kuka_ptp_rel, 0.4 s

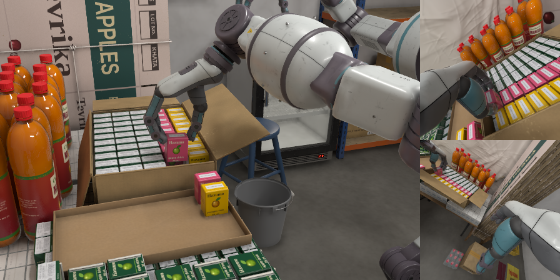R joints -25 79 107 119 96 -98 19, 452 -560 427, 0 0 -100, 100 0 0, 119, tips 21 -14 152, 30 130 154, 6 130 155. L joints 129 22 -84 96 55 -85 73, 834 -77 250, 8 0 -100, -100 1 -8, 42, tips 21 -27 153, 34 -89 154, 9 -89 154. Torso joints 314. Base. Camera 992 775 622, -24 -88 -41, -96 26 0

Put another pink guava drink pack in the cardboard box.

R: PTP_REL {A1 -0.09, A2 -0.16, A3 -0.14, A4 0.06, A5 -0.04, A6 0.17, A7 -0.09}
L: PTP_REL {A1 -1.43, A2 -1.15, A3 -0.67, A4 -2.54, A5 1.36, A6 0.84, A7 -1.01}
L: GRIP(27.3)
SET_torso({t1 1.4})
